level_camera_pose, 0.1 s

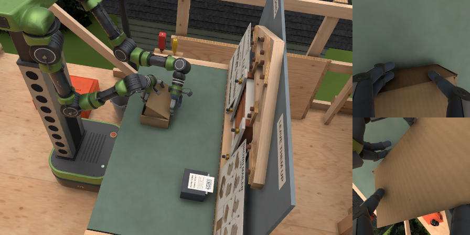R -30 1341 1149, 22 95 22, -65 31 -69, 108, tips 0 -65 145, 12 63 146, -12 59 147. L 81 1394 1100, -1 97 -24, -33 -24 -92, 70, tips 0 44 146, 12 -43 147, -12 -43 147. Base. Camera 1472, 5 80 60, 100 -6 0
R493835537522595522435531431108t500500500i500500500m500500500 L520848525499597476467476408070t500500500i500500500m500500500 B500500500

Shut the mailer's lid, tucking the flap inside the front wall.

R493836537520596520435528430094t500502501i500497501m500501500 L520848525499597476467476409072t500501499
